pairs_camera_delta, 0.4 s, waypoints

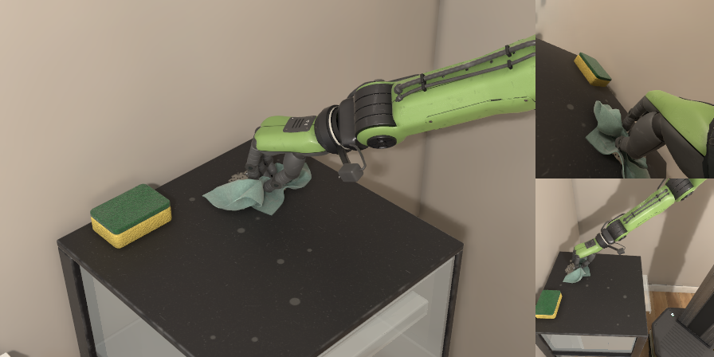R -2 5 1282, -24 62 75, -90 -43 7, 0, tips 18 42 123, 22 57 126, 4 48 126, -12 47 122. Camera 768, -2 -81 -58

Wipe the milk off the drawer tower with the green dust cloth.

position x=+2 y=-42 z=+62 rotation rx=+0.1 ry=+7.2 rz=+5.1 thumb thumb_x=-1 thumb_y=+21 thumb_z=-10 index index_x=-1 index_y=-15 index_z=-6 middle middle_x=+1 middle_y=-9 middle_z=-5 ring ring_x=+0 ring_y=+1 ring_z=+0
